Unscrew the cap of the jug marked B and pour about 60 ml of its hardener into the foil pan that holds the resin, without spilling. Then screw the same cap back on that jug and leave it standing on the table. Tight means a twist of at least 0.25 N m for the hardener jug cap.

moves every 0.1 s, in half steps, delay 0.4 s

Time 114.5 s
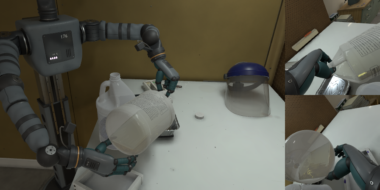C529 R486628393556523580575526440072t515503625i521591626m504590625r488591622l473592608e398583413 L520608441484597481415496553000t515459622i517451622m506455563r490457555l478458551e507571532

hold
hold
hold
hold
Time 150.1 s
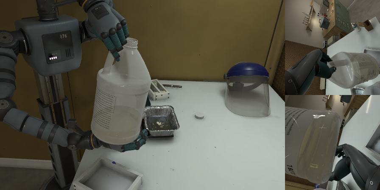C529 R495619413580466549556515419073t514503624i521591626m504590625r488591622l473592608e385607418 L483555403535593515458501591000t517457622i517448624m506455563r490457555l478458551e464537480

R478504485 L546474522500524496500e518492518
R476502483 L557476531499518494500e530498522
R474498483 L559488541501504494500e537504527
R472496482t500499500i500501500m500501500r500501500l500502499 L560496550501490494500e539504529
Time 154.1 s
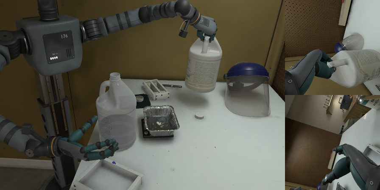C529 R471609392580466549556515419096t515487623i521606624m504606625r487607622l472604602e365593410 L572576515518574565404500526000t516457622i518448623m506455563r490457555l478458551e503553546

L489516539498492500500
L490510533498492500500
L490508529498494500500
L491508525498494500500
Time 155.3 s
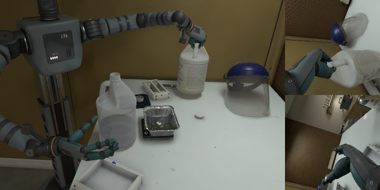C529 R471609392580466549556515419096t515487623i521606624m504606625r487607622l472604602e365593410 L568593542504579561400501506000t516457622i518448623m506455563r490457555l478458551e498564566

L493506461
L495504461
L494508465
L495506471
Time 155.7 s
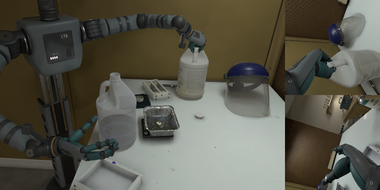C529 R471609392580466549556515419096t515487623i521606624m504606625r487607622l472604602e365594410 L568597540504579561400501506000t516457622i518448623m506455563r490457555l478458551e499564565

L497504477
L496506483t510463475
L495506491i505527486
hold
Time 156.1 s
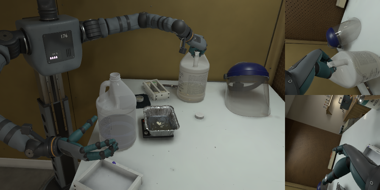C529 R471609392580466549556515419096t515487623i521606624m504606625r487607622l472604602e365593410 L567600531504579562400501506000t517457622i517449623m506455563r490457555l478458551e501562559

hold
hold
hold
hold
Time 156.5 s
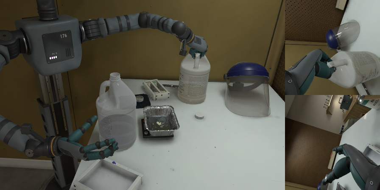C529 R471609392580466549556515419096t515487623i521606624m504606625r487607622l472604602e365594410 L567600527505579562400501506000t516457622i517448623m506455563r490457555l478458551e502562556

R496498498
R497498496
hold
hold
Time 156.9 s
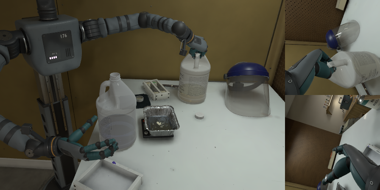C529 R471609392580466549556515419096t515487623i521606624m504606625r487607622l472604602e365594410 L567600527505579561400501506000t516457622i517448623m506455563r490457555l478458551e502562556

L496504502
L496500502
L496502502t508471484i504521490
Lt503489496i501508498
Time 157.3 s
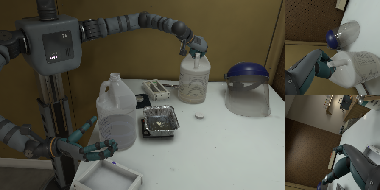C529 R471609391580466549556515419096t515487623i521606624m504606625r487607622l472604602e365593409 L567600527505579561400501506000t516457622i517448623m506455563r490457555l478458551e502562556

Lt500501500i500499500
R496500500 L496500502
L496500503500498500500t501501499i500498500
Lt501501499i499497500
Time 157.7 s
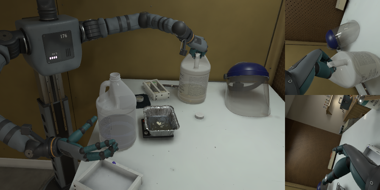C529 R471609392580466549556515419096t515487623i521606624m504606625r487607622l472604602e365593409 L567600527505579561400501506000t516457622i517448623m506455563r490457555l478458551e502562556

R496498502 L496500502500500500500t501505500i499492501m500500502r500501501l500501501
Lt500513502i498482502m500500504r500501502l500500503
Lt499519502i498472502m500501505r500502506l500501504
Lt499518502i498469501m500501509r500501504l501502506
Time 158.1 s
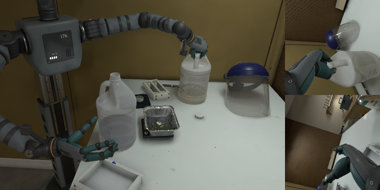C529 R471609391580466549556515419096t515487623i521606624m504606625r487607622l472604602e365593409 L567600527504579561400501506000t515460622i517448623m506455563r490457555l478458551e502562556

Li499475499r500502507
Lt500506500i500488499m500499508r500501505l501501502
Lt500503500i500505501m500499507r500501504l500500502
Li500511501m499499508r500500502
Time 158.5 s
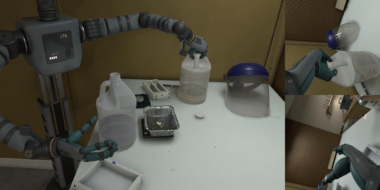C529 R471609391580466549556515419096t515487623i521606624m504606625r487607622l472604602e365593409 L567600527504579561400501506018t515475624i515428625m506456567r490459559l478459554e502562556

Li500511501m499499508
L499506508l501500501
hold
hold
